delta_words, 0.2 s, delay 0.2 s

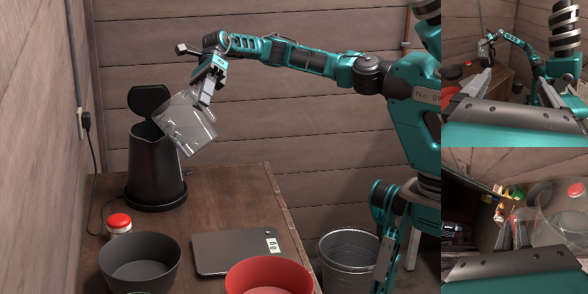R -54 640 1474, -18 42 -89, -60 67 44, 12. L 514 450 1299, -66 29 70, 73 2 68, 94. Camera 975, -1 46 89, 100 1 0

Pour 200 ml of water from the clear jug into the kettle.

R left 10 up 9 away 8 tipnear 2 tipright 2 close 12 L right 1
